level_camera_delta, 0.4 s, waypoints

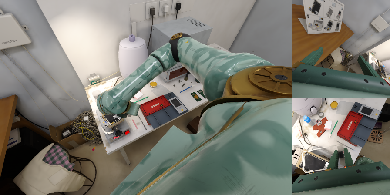R -67 497 331, 19 87 46, 93 -1 -36, 18. L -450 409 -277, -62 41 67, 57 -36 74, 110. Base. Head -46 51. Camera 656, 0 78 62, 100 0 0

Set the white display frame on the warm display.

R430502472501556500482 L500500500500500500500 B500500500 E500500
